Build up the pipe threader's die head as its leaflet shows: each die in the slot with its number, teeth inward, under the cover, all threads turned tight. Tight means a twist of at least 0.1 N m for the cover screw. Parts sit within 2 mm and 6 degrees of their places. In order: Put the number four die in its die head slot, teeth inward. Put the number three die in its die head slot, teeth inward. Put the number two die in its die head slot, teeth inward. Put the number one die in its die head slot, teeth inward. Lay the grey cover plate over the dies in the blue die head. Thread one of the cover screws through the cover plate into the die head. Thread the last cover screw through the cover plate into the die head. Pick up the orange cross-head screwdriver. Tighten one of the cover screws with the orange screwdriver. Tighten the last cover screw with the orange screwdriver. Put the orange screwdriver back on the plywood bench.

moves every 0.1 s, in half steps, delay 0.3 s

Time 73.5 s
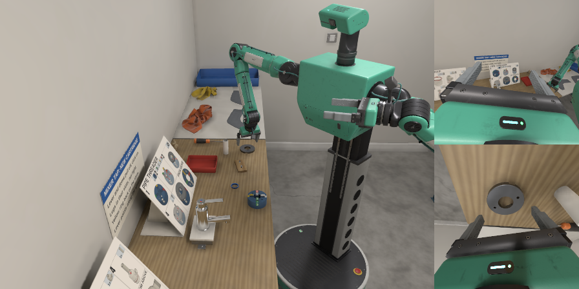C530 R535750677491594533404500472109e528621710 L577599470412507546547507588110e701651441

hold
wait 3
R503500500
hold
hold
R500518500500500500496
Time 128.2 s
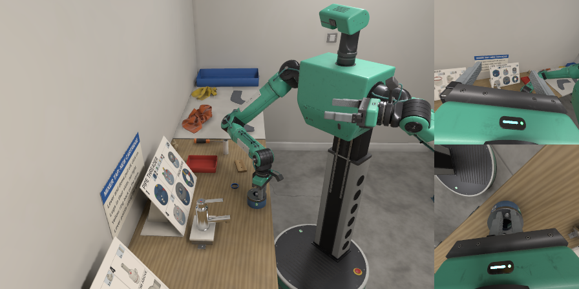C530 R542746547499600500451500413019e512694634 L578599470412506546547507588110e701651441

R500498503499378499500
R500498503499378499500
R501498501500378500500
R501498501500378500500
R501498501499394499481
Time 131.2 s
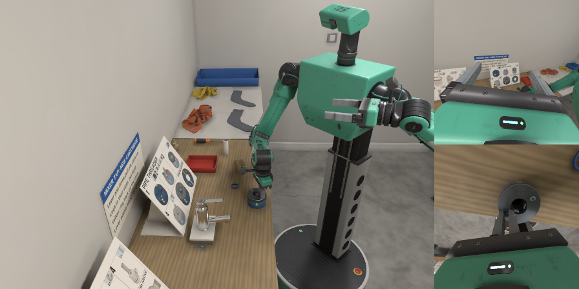C530 R542747547500600500486500599010e551721634 L578599470412506546547507588110e701651441

R501498501500526500500
hold
hold
hold
hold
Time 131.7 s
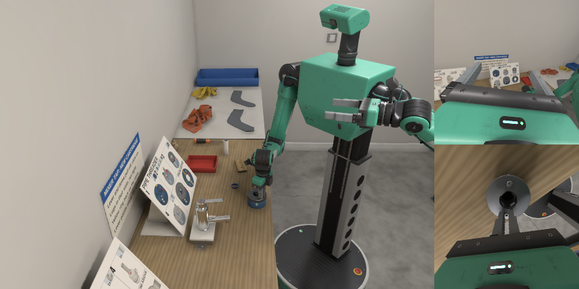C530 R542747547500600501559500581010e569726629 L578599470412506546547507588110e701651441

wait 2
R503496500500450500510
R503496500500400500508
R501496501497378500500e398470529
R500496503499378499500
R500496503500378500500
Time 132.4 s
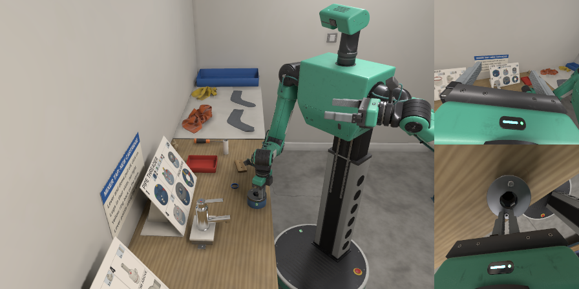C530 R542747547500600501548499588010e566725630 L578599470412506546547507588110e701651441

R500496503499380501500
R500498503499378501500
R500500503500378500500
R500500503500378500500
R500498503500378500500
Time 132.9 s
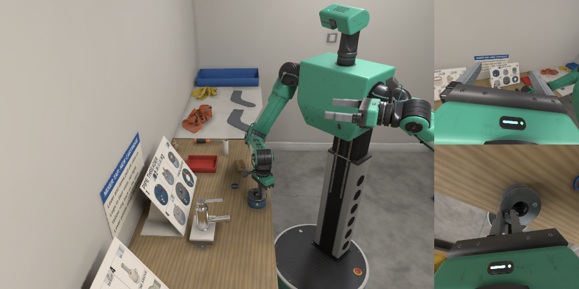C530 R542746546500600500442500582018e541716636 L578599470412506546547507588110e701651441

R500498503500380500500
R500498503500378500500
R501498504500378500500
R501498504500378500500
R501498501499378499500
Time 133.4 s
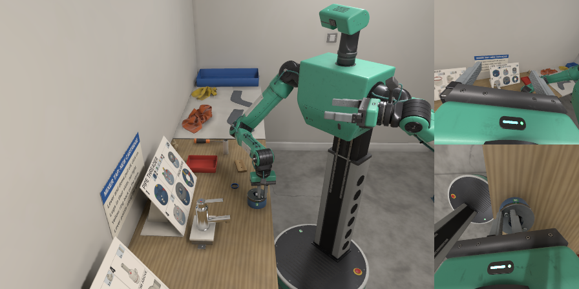C530 R542746546499600500401499484018e522704636 L578599470412506546547507588110e701651441

R500498503499380499500
R500498503500380500500
R500498503500378500500
R501498501500378500500
R500498503500378500500
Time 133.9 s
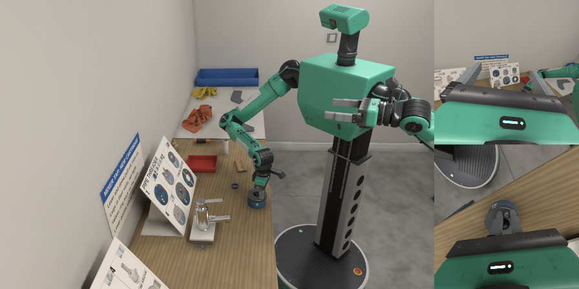C530 R542746546500600500472500404018e510691634 L578599470412506546547507588110e701651441

R500498503499380499500
R501498501499378499500
R501498501500378500500
R501498501500396500482
R500498503499480499500
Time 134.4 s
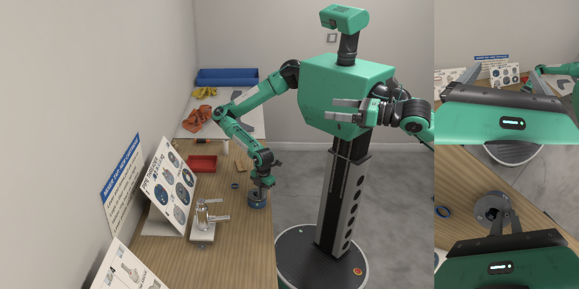C530 R542746547500600500574500433018e501679629 L578599470412506546547507588110e701651441

R500498503499568499500
R500498503500612500500
R500500503500620500500
R500500503500622500500
R500500503500622500500
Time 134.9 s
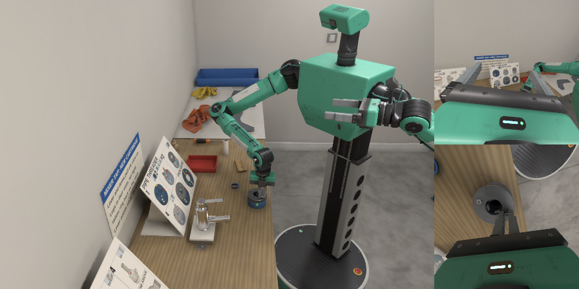C530 R542746546500600500595500468009e499675627 L578599470412506546547507588110e701651441

R500500503500620500500
R500500503500622500500
R500500503501622499500
R500500503501622499500
R500500503500622500500
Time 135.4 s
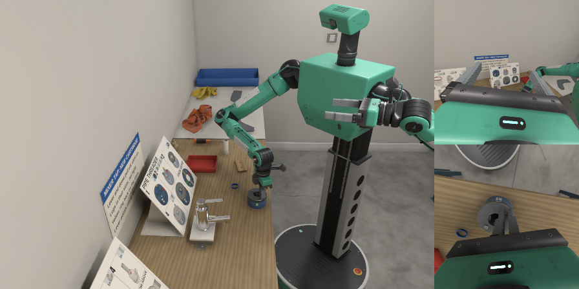C530 R542746546500600500514500401009e506686632 L578599470412506546547507588110e701651441

R500500503501622501500
R500500503500622500500
R500500503500620500500
R500498503500620500500
R500498503500622500500
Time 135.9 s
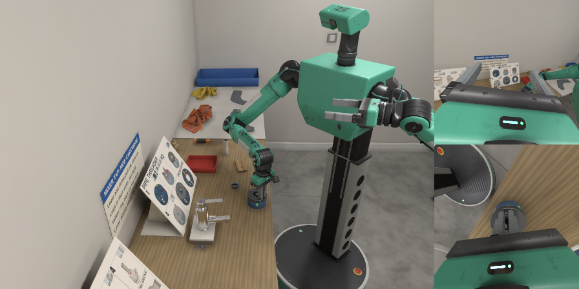C530 R542746546499600500416500445009e516698636 L578599470412506546547507588110e701651441

R500498503499622499500
R500498503499622499500
R500498503500622500500
R500498503500622500500
R500498503500622500500
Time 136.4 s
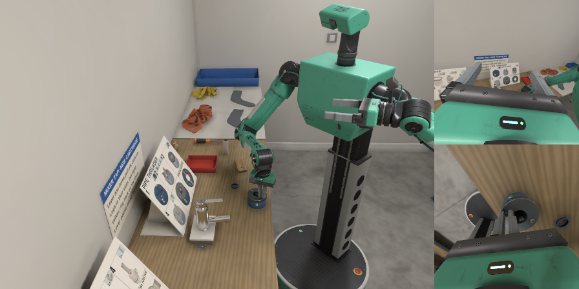C530 R542746546500600500414500551009e532711637 L578599470412506546547507588110e701651441

R501498501499620499500
R501498501499622499500
R500498503499612499500
R501498504500570500500
R501498504500526500500
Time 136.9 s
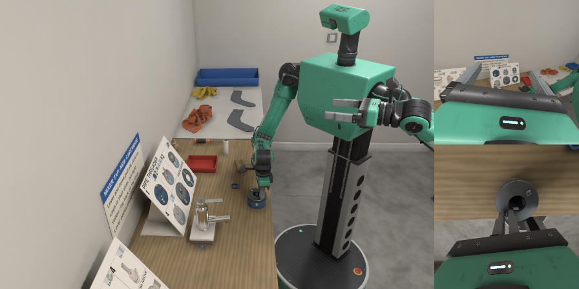C530 R542746546500600500509500600009e555722633 L578599470412506546547507588110e701651441

hold
hold
R500498503500500500500
hold
hold
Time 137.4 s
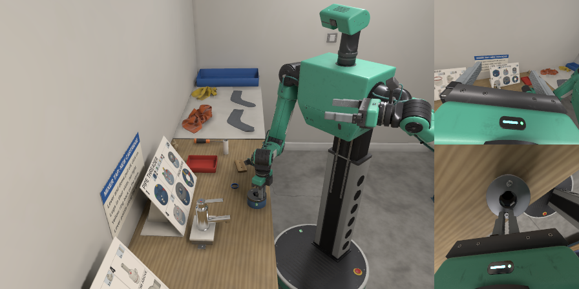C530 R542746546500600500559500580009e569726629 L578599470412506546547507588110e701651441

hold
R503498503500446500510
R503498503501396501509
R503498503501376501500
R501498501500376500500
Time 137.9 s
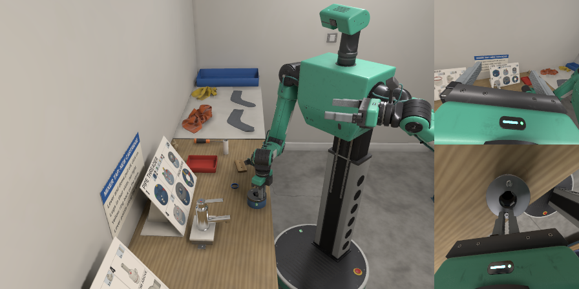C530 R542746546500600500558500582009e569726629 L578599470412506546547507588110e701651441

R501498501499376499500e400458519
R501498501499376499500
R501498501499378499500
R500498503500376500500
R500498503500378500500
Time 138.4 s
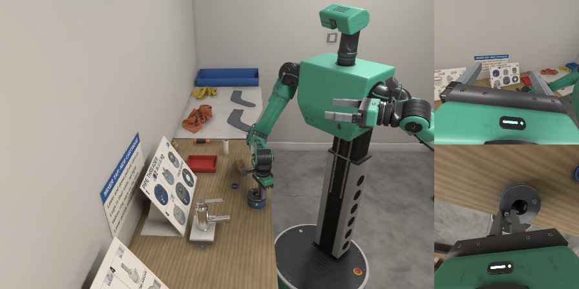C530 R542746547500600500452499588018e545718635 L578599470412506546547507588110e701651441

R501500504500378500500
R501500504499380499500
R501498504499378499500
R501498501500378500500
R501498501500378500500
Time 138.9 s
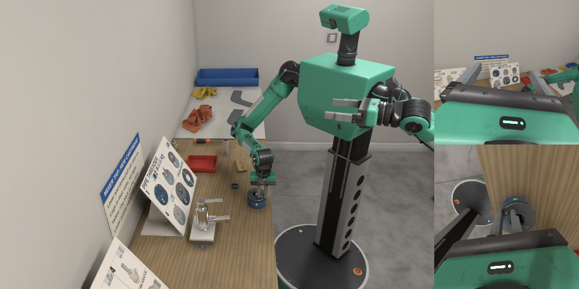C530 R542746547499600500400499494018e525706637 L578599470412506546547507588110e701651441

R500498503500380500500
R500498503500380500500
R500498503500378500500
R500498503499380499500
R500498503499380499500
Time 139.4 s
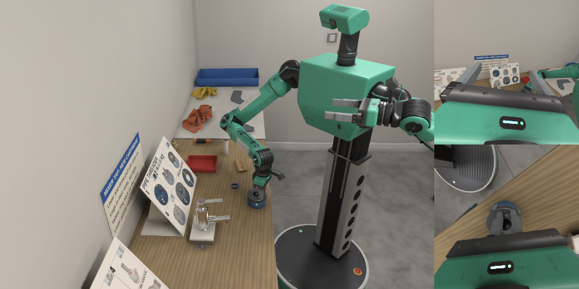C530 R542746546499600500462500408018e512693634 L578599470412506546547507588110e701651441

R500498503500378500500
R500498503500378500500
R501498501499378499500
R501498501499380499500
R501498504500394500482
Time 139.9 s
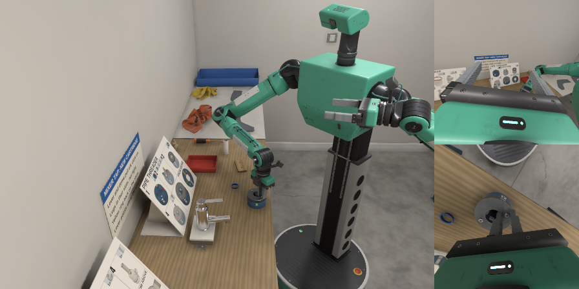C530 R542746546499600500567501425018e502681630 L578599470412506546547507588110e701651441

R501498504500478500500
R503498503499568499500
R503498503500614500500
R503498503500622500500
R501498501500622500500
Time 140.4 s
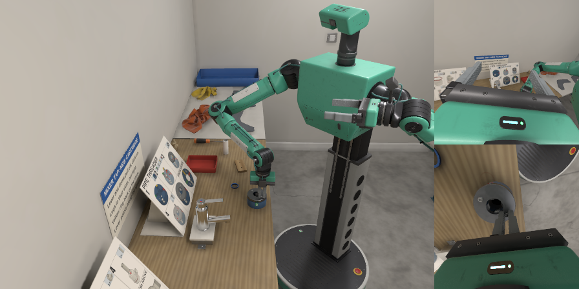C530 R541746546500600500598500479009e498673626 L578599470412506546547507588110e701651441

R501498501500622500500
R500498503500624500500
R500498503500622500500
R500498503500620500500
R501498504500622500500
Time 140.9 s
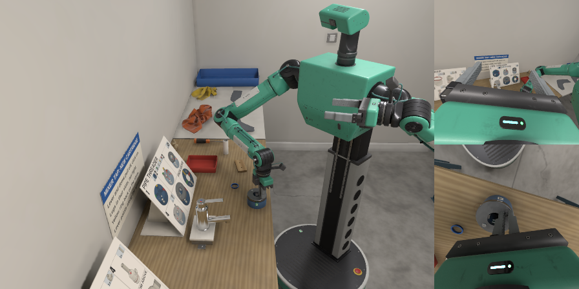C530 R542746546499600500524500403009e504684631 L578599470412506546547507588110e701651441

R501498504500622500500
R501498504500622500500
R501498504500620500500
R501498504500620500500
R501498504501622499500
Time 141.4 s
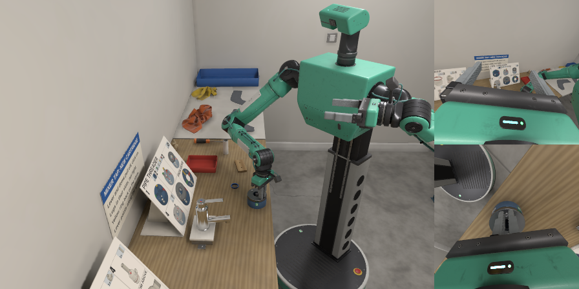C530 R542746546499600500423500436009e514696635 L578599470412506546547507588110e701651441

R501498504501622499500
R503498503500622500500
R503498503500622500500
R503498503499620499500
R503498503499620499500
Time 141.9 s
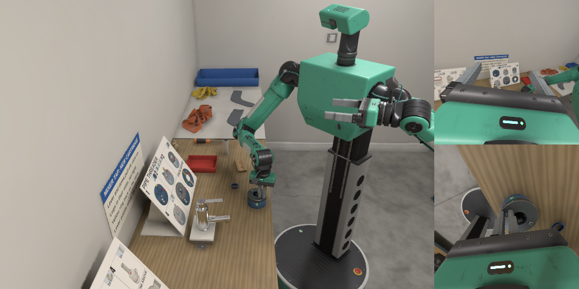C530 R542746546500600501409499541009e528708637 L578599470412506546547507588110e701651441

R503498503499622499500
R503498500499622499500
R503498500499622499500
R503498500499614499500
R503498500499572499500
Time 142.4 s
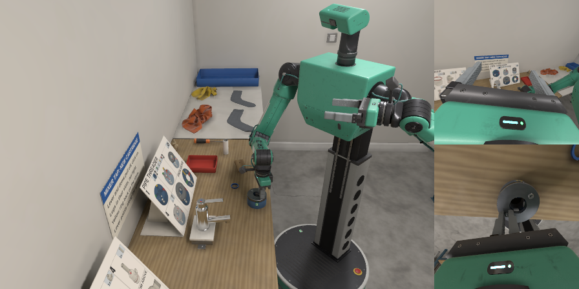C530 R542747547500600500497500600009e549720635 L578599470412506546547507588110e701651441

hold
hold
hold
R503498500500500500513
hold
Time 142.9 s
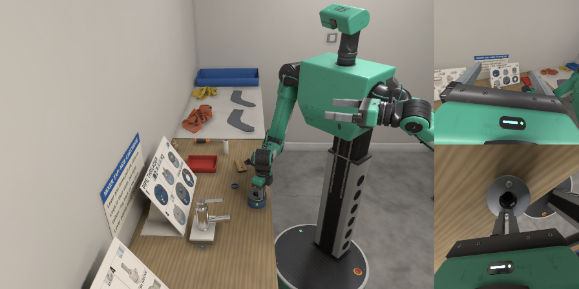C530 R542747547500600500559500581009e568726629 L578599470412506546547507588110e701651441

hold
hold
R499494501e479496503
R500474500499498501500e411478517
R499452501e364460521
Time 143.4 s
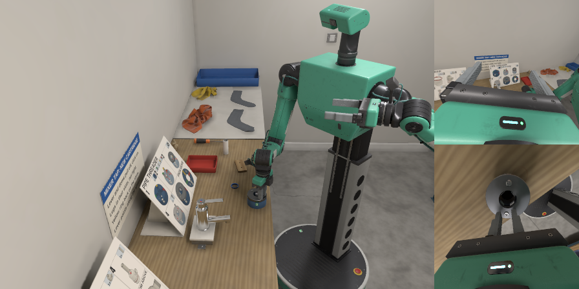C530 R542746547500600501559499580022e568726629 L578599470412506546547507588110e701651441

R498438504e355446511
R501434504500500497500e370440501
R502442506e398444494
R504456504e431458492
R503474503e465476494
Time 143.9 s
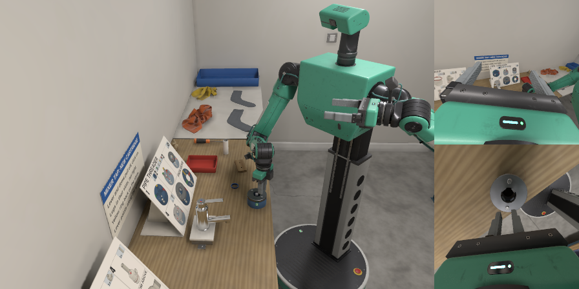C530 R542736546499600500559501581022e545719632 L577599470412506546547507588110e701651441

Re488492495
hold
hold
hold
hold
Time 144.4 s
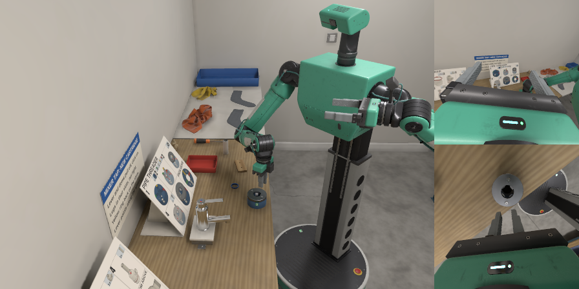C530 R542729547500600500559500581022e530710632 L578599470412506546547507588110e701651441

hold
R497500505
R491502511500498503500
R486506518500496503500e485486519
R480508523500494503500e479480527
R473510527500492506500e474478534
R467512535501490507500e470474542
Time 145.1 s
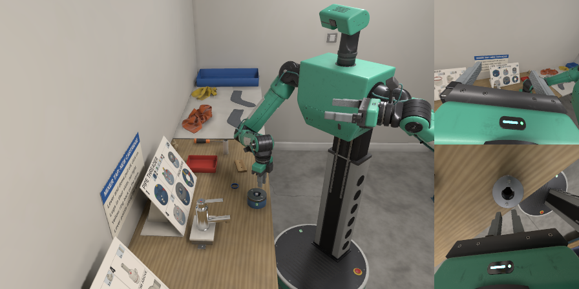C530 R541729548499600500558500581022e529710633 L578599470412506546547507588110e701651441

R462512542501488507500e469466549
R458512546501486507500e468460558
R454512554499486508500e466454565
R450510561499486508500e466448570
R448510568502484509500e467440574
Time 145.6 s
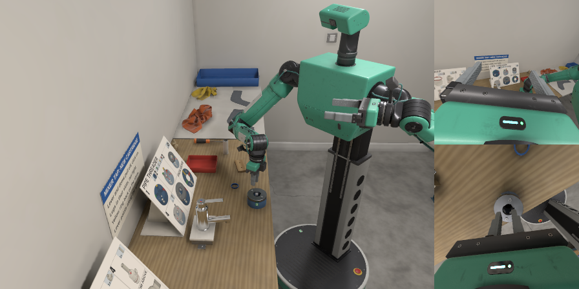C530 R532733556494600500550503586022e522703643 L578599470412506546547507588110e701651441

R446508572504484507500e471432573
R446504577504484507500e475424578
R445500583505482509500e479418582
R449496588505482509500e487414579
R452492591505484506500e494410580
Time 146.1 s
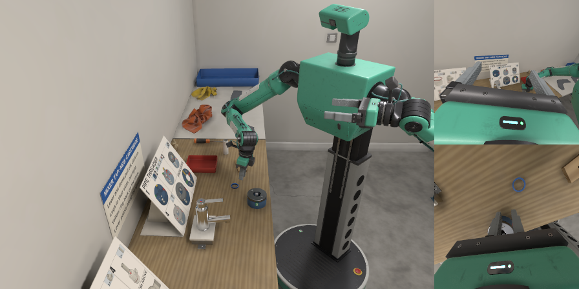C530 R518736573486599501537504593022e514688662 L578599470412506546547507588110e701651441

R455488594505486506500e501408577
R457484594505486506500e508406573
R462480595505486506500e515404572
R467476596505488503500e523404568
R473474593505490503500e529406563
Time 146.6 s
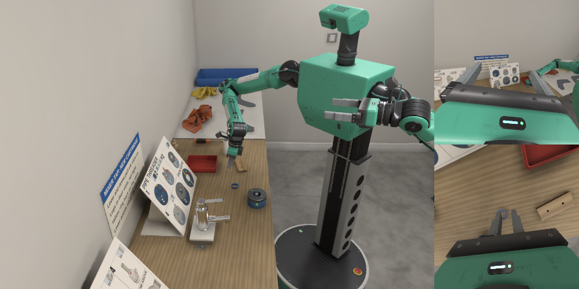C530 R505734596479598503522502597022e511664684 L578599470412506546547507588110e701651441

R478472589504490504500
R481470584504490504500
R485468580505492503500
R490468573503494503500
R495470566503496503500e542436532
